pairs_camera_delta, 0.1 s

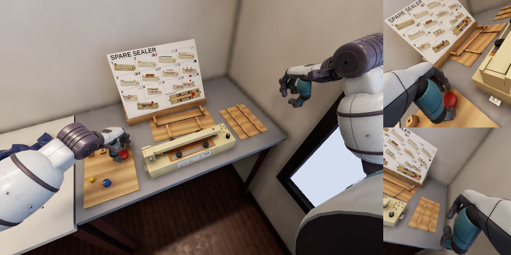R 351 -101 645, 1 66 75, -17 -74 65, 10, tips 24 37 133, 26 80 136, 9 55 92. L -295 101 749, 0 67 74, -4 74 -67, 55, tips 22 -21 153, 33 -96 154, 9 -96 154. Base. Head -24 48. Camera 1496, 0 -66 -75

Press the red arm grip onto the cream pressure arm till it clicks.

R: position x=+0 y=+0 z=+0 thumb thumb_x=+0 thumb_y=+0 thumb_z=+0 index index_x=+0 index_y=+0 index_z=+0 middle middle_x=+0 middle_y=+0 middle_z=+0 | L: position x=+0 y=+8 z=+9 rotation rx=+0.1 ry=+0.0 rz=+0.0 grip=-1 thumb thumb_x=+0 thumb_y=+0 thumb_z=+0 index index_x=+0 index_y=+0 index_z=+0 middle middle_x=+0 middle_y=+0 middle_z=+0 | base forward=+0 left=+0 turn_left=+0.0
